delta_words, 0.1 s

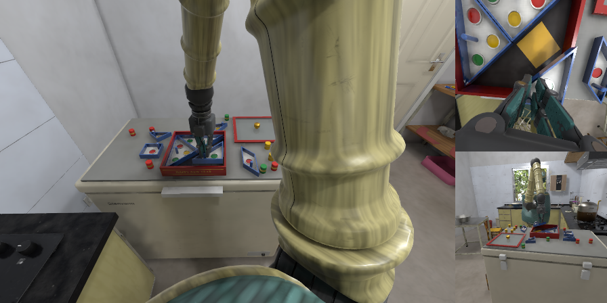R -86 425 520, 0 100 0, 98 0 -18, 11. Base. Head -43 40. Camera 1386, 0 64 77, 100 0 0

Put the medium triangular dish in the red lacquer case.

R left 1 down 7 away 1 tipright 1 close 11 B500500500
